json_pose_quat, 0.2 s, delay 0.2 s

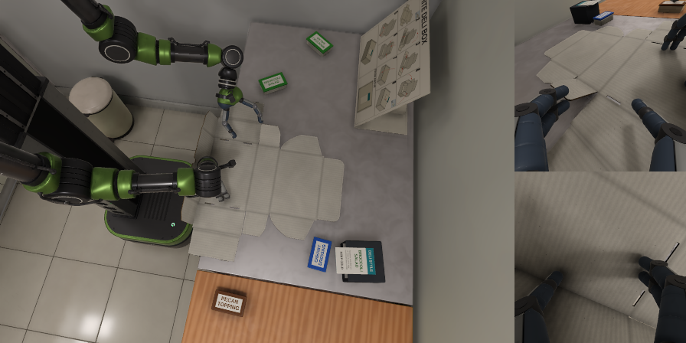R 473 -61 18, 9 4 -99, 50 -86 2, 109, tips 0 -64 145, 12 62 147, -12 63 146. L 543 140 61, 57 -61 -55, -80 -55 -23, 90, tips 0 55 146, 12 -52 147, -12 -52 147. Base. Camera 675 -381 1084, -6 33 -94, 99 14 -2
{"right": {"position": [0.473, -0.061, 0.018], "rotation": [0.006, -0.964, -0.261, -0.051], "gripper": 0.109, "thumb": [0.000, -0.064, 0.145], "index": [0.012, 0.062, 0.147], "middle": [-0.012, 0.063, 0.146]}, "left": {"position": [0.543, 0.140, 0.061], "rotation": [0.126, 0.752, -0.457, 0.458], "gripper": 0.090, "thumb": [0.000, 0.055, 0.146], "index": [0.012, -0.052, 0.147], "middle": [-0.012, -0.052, 0.147]}, "base": [0.000, 0.000, 0.000]}

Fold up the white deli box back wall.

{"right": {"position": [0.472, -0.061, 0.006], "rotation": [0.004, -0.964, -0.260, -0.053], "gripper": 0.107, "thumb": [0.000, -0.063, 0.145], "middle": [-0.012, 0.062, 0.147]}, "left": {"position": [0.582, 0.143, 0.073], "rotation": [0.187, 0.827, -0.320, 0.423], "gripper": 0.096, "thumb": [0.000, 0.057, 0.146], "index": [0.012, -0.056, 0.146], "middle": [-0.012, -0.056, 0.147]}}
